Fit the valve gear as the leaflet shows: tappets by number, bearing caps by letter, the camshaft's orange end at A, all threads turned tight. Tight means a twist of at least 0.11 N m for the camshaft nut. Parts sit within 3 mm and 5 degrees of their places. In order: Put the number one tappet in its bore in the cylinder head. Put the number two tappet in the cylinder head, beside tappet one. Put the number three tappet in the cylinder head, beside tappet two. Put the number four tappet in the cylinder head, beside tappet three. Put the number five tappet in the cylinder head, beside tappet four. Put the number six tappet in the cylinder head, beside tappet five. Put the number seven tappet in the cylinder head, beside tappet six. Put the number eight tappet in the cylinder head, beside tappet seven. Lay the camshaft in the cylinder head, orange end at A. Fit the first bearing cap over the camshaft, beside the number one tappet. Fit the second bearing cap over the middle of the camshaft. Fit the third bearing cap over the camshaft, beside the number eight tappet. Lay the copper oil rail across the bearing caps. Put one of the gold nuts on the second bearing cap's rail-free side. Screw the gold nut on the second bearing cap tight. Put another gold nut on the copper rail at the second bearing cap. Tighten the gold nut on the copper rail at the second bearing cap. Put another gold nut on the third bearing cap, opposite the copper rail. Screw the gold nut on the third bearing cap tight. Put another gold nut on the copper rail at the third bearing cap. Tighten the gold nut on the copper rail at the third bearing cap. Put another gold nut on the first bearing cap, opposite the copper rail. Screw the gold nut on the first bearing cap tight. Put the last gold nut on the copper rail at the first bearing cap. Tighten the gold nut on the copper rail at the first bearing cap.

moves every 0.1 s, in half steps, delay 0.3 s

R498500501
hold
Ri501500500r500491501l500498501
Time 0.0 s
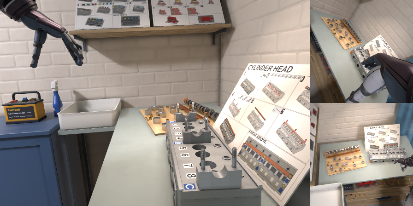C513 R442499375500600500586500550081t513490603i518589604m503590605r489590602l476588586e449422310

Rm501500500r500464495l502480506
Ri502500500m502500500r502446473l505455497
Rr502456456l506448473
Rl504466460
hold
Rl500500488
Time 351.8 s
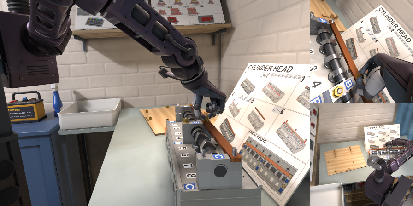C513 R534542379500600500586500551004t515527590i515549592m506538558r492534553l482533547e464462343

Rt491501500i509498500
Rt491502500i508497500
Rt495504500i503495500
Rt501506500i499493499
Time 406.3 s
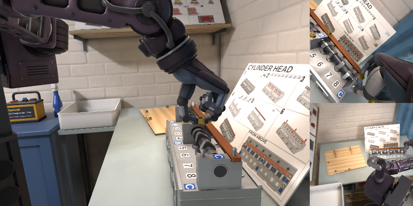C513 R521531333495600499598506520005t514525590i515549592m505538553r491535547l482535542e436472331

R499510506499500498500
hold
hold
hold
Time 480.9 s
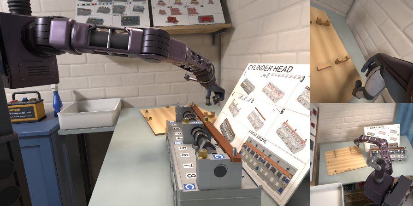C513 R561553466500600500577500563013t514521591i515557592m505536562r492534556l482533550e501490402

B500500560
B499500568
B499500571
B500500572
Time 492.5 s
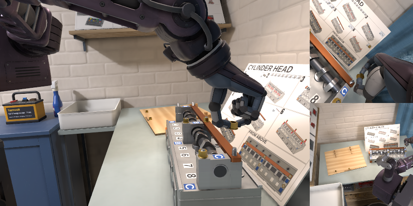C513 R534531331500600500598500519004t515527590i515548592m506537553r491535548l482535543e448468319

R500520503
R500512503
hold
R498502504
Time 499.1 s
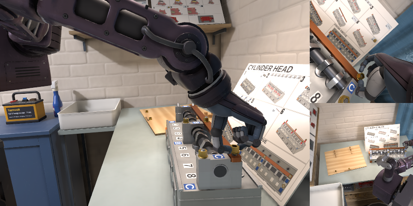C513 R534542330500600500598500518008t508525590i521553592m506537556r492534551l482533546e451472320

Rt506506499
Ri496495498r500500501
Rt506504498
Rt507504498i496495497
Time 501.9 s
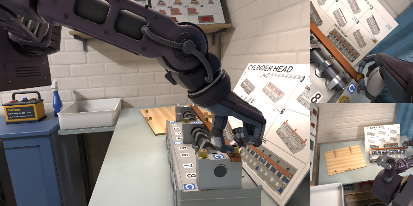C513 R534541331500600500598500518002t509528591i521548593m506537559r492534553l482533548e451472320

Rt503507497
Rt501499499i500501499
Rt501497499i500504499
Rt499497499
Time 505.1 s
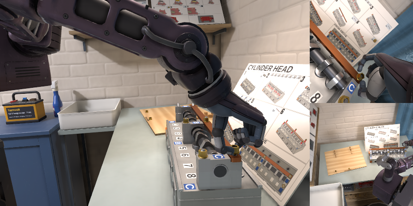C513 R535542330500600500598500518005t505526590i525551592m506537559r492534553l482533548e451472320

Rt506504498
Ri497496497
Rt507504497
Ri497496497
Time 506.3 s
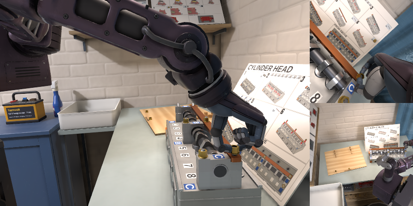C513 R535542330500600500598500518003t515527591i515549592m506537559r492534553l482533548e451472320

Rt491500501i508499500
Rt489502501i509497500
Rt493503500i506496500
Rt499505499i501494499
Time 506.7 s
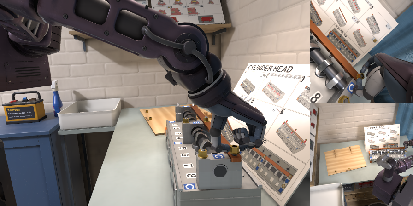C513 R535542330500600500598500518009t514524590i516554592m506537559r492534553l482533548e451472320

Rt504508498i496492498
Rt506508498i495492497
Rt505505499
Rt506504499
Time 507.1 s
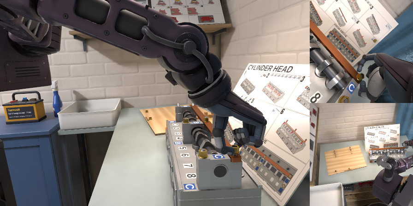C513 R535542330500600500598500518004t505527590i525550592m506537559r492534553l482533548e451472320

Rt506504498i497495497
Rt506504498i496496497
Rt507505497
Rt507505497i496495497
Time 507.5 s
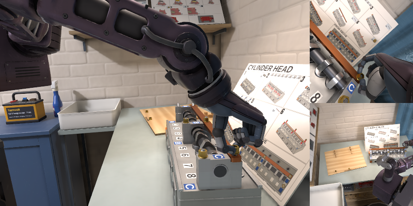C513 R535541330500600500598500518000t507529590i522547592m506537559r492534553l482533548e451472320

Ri497495497
Rt505506497
Rt504506497
Rt502498500i499502500
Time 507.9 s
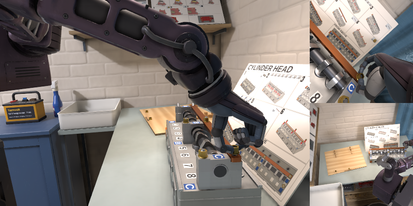C513 R535542330500600500598500518002t512528591i519549592m506537559r492534553l482533548e451472320

Rt502497500i499505500
Rt501496500
Rt497498500i502503500
Rt492500500i506500500
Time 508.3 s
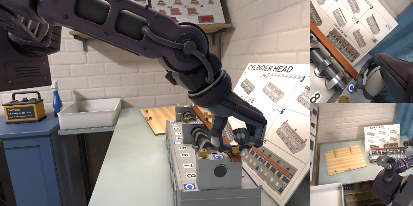C513 R535542330500600500598500518003t515527590i516549592m506537559r492534553l482533548e451472320

Rt489501500i509498500
Rt491502500i508497500
Rt496504499i503495499
Rt502507499i498493498
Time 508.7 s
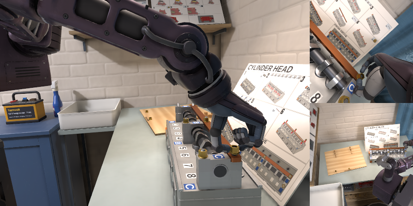C513 R535542330500600500598500518009t513524590i518554592m506537559r492534553l482533548e451472320

Rt506509498i495491497
Rt506506499
hold
Rt506504498i496495497
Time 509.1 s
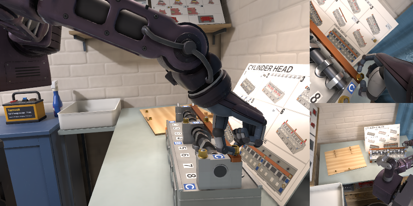C513 R535542330500600500598500518002t505528590i524549591m506537559r492534553l482533548e451472320

Rt507504498i496496497
Ri496496497
Rt507505497i497495497
Rt506505497i497495497
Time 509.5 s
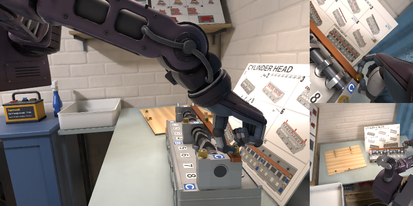C513 R535541330500600500598500518000t507529590i522547592m506537559r492534553l482533548e451472320

Rt506506497
Ri498494497
Rt502499500i498501500
Rt502498500i499504500
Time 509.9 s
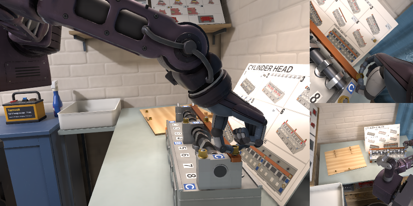C513 R535542330500600500598500518003t512528591i518549592m506537559r492534553l482533548e451472320

Rt501496500i499505500
Rt499497500i501504500
R500500503t494499500i505501500
Rt490501500i508498500
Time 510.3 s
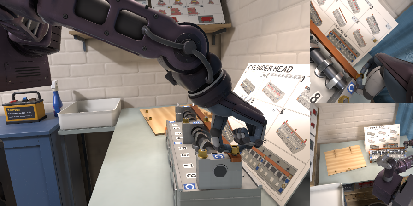C513 R535542330500600500598500518005t515527590i515551592m506537559r492534553l482533548e451472320

Rt490502500i509496500
Rt494503499i505496499
Rt500505499i500494499
Rt504508499i496492498
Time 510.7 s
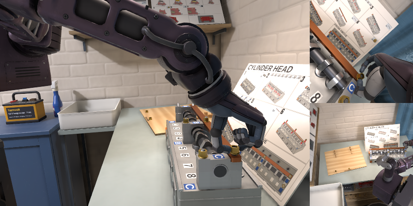C513 R535542330500600500598500518008t511525590i519553592m506537559r492534553l482533548e451472320

Rt505508498i495492497
Rt505505499
Rt506504498i497496497
Ri497496497
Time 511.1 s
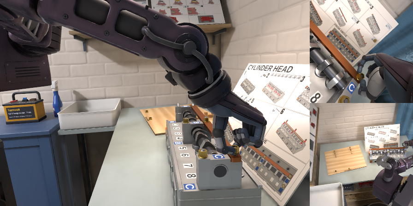C513 R535542330500600500598500518000t506529590i523547591m506537559r492534553l482533548e451472320

Rt506504497i496496497
Rt506505497
Rt506505497i496495497
Rt506506497
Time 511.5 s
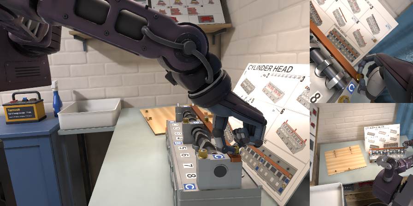C513 R535542330500600500598500518001t508529590i521548592m506537559r492534553l482533548e451472320

Rt505506497
hold
Rt502498500i499502500
Rt502497500i499505500
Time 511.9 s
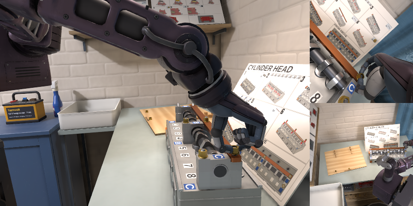C513 R535542330500600500598500518003t513528590i516549592m506537559r492534553l482533548e451472320

Rt500496500
Rt496498500i503503500
Rt491500500i507500500
Rt490502500i510497500
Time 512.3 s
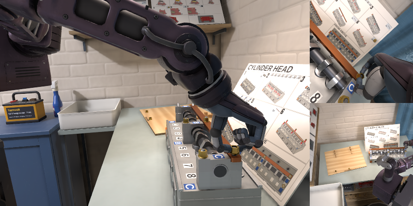C513 R535542330500600500598500518005t516526590i515551592m506537559r492534553l482533548e451472320

Rt492503500i507496500
Rt497504499i502495499
Rt503507499i497493498
Rt506508498i495492497
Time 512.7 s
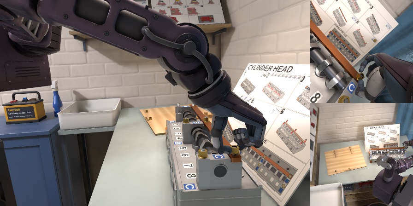C513 R535542330500600500598500518008t508525590i521553592m506537559r492534553l482533548e451472320

Rt506506499
hold
Rt506504498i497495497
Ri496495497
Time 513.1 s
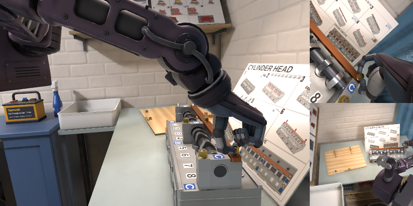C513 R534542330500600500598500518000t506530590i523547591m506537559r492534553l482533548e451472320

Rt507504497
Rt507505497i496495497
Ri497495497
Rt506506497i497495497
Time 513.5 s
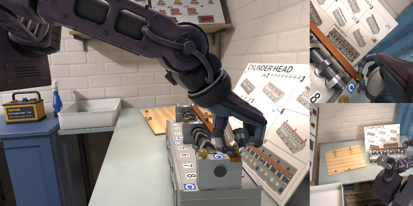C513 R535542330500600500598500518001t508529590i521548592m506537559r492534553l482533548e451472320

hold
Rt502499500i498501500
Rt501497500i499504500
Rt501496500i500505500
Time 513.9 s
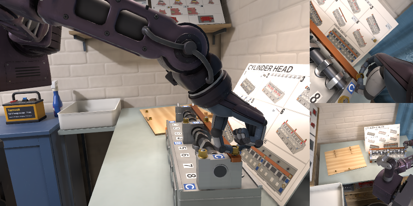C513 R535542330500600500598500518003t514528590i517549592m506537559r492534553l482533548e451472320

Rt498497500i502504500
Rt494499500i506501500
Rt490501500i509498500
Rt490502500i508496500
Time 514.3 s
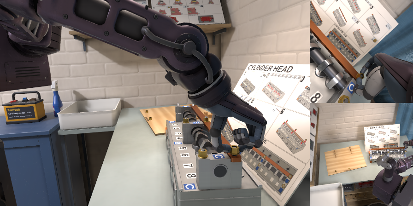C513 R534542330500600500598500518007t516525590i515552592m506537559r492534553l482533548e451472320

Rt495504500i504495500
Rt501506499i499493498
Rt505508498i495492497
Rt506507498i495493497
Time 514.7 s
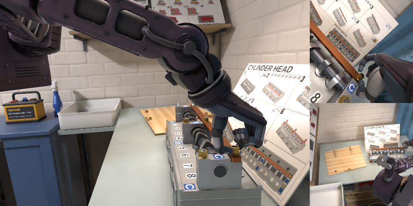C513 R535542330500600500598500518007t507525590i523552592m506537559r492534553l482533548e451472320

Rt505505499
Rt506505498i497495498
hold
Rt506505497i496495497
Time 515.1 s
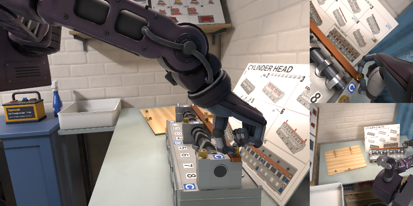C513 R534542330500600500598500518000t507529590i522547591m506537559r492534553l482533548e451472320

Rt506505497i496495497
Rt506505497i496495497
Rt506506497
Rt505506497
